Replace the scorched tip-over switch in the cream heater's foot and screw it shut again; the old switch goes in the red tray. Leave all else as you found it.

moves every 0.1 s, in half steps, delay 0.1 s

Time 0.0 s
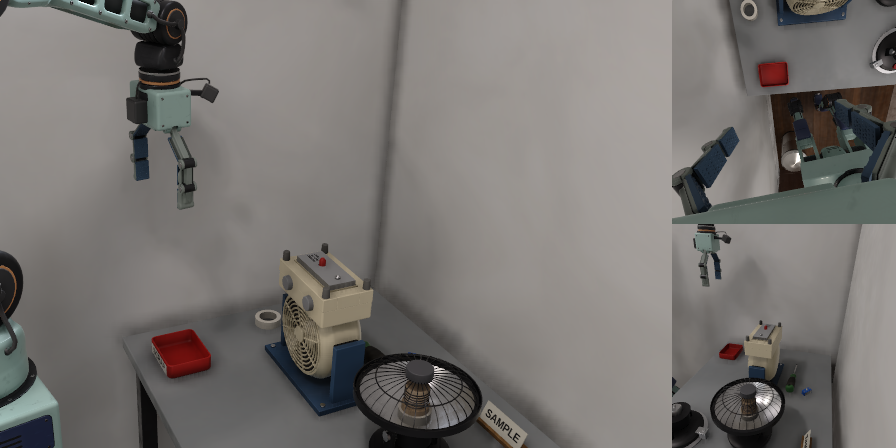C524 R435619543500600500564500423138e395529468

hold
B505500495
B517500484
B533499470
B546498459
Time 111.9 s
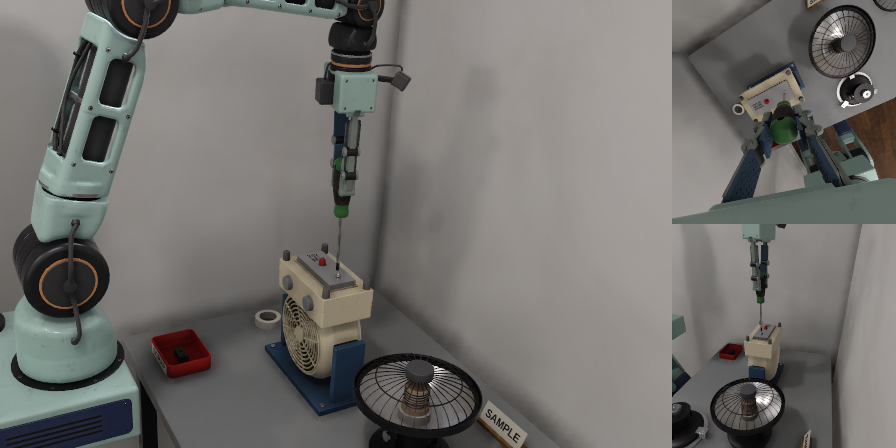C524 R509607541501600500538500408031e438533488

R500500498500384500500
R500500498500388500500
R500500498500388500500e510502490
R500500498500386500500
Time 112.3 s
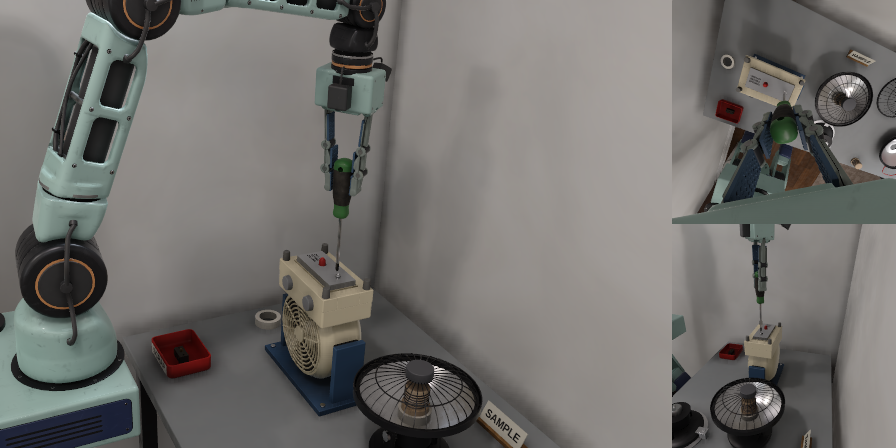C524 R509607541500600501595500469031e439533486

R503500497500384500500
R502500500500386500500
R502500500500388500500
R504500501500386500500
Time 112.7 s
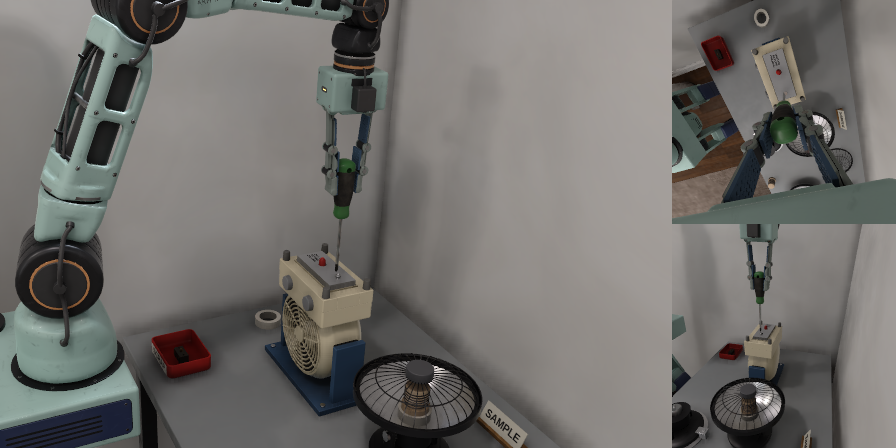C524 R509608540499600501584500554031e441533485

R504500501500396500500
R500500500500436500500
hold
hold
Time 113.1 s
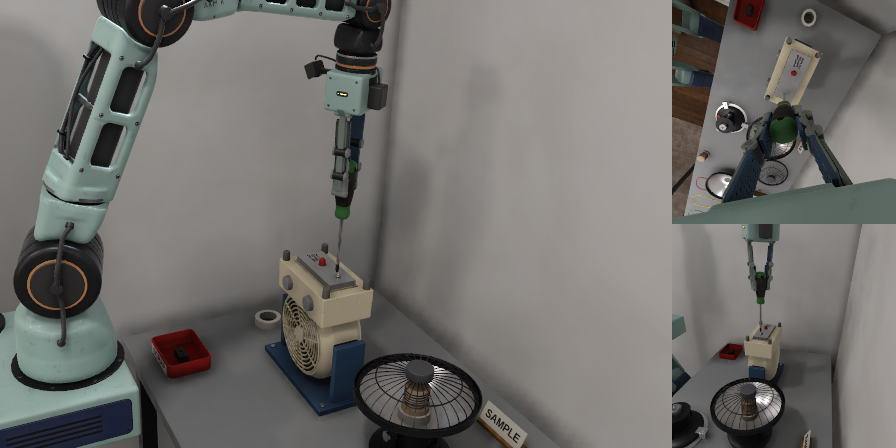C524 R510608540499600500538501592031e443534484

R500498500500500500500
hold
R500500500
R502504500
R504508501
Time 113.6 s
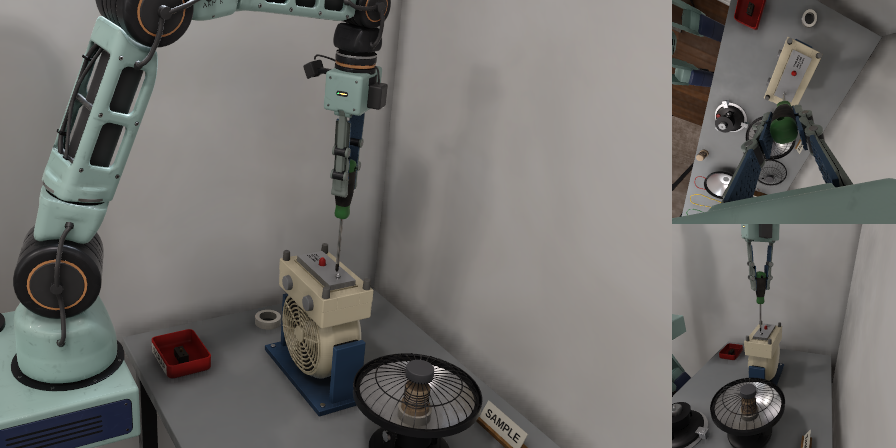C524 R510608540499600500538501592031e443534484

R504514501
R502516500500506500500
R498510500500546498500
R497508497500590500500
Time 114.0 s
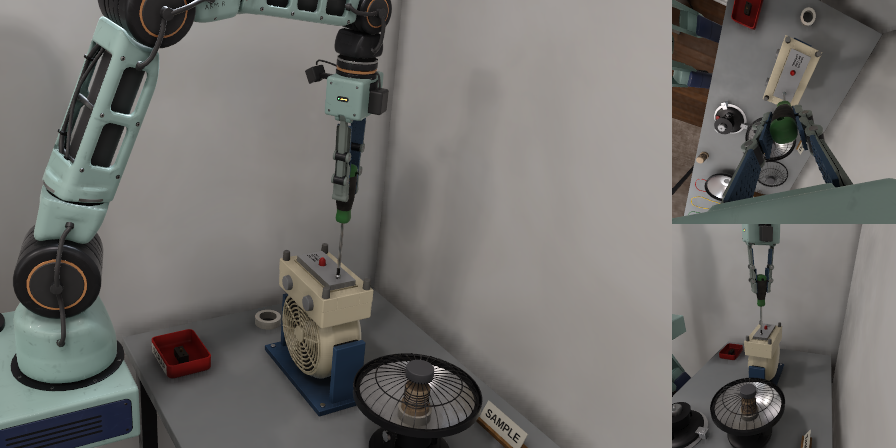C524 R510610541499600500544500590031e444534484

R497508497500610500500
R496508499500616502500
R498510500500614502500
R498510502500616502500
